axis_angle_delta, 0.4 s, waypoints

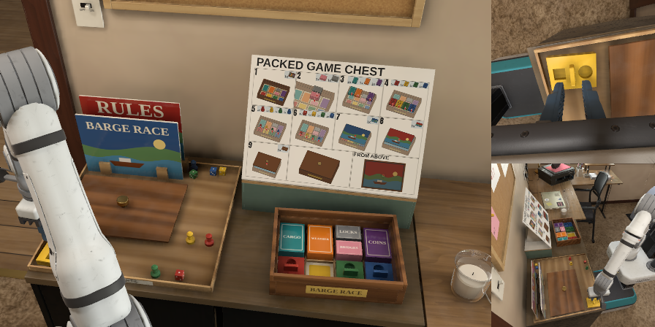R 404 289 83, 0 0 -100, 100 -7 0, 23. Base. Camera -395 -282 1007, 76 12 -64, 15 -99 0

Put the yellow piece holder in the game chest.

position: -0.1 0.0 -4.5; rotation: 0.81 -0.59 -0.02 0.5
base: 0.0 0.0 0.0
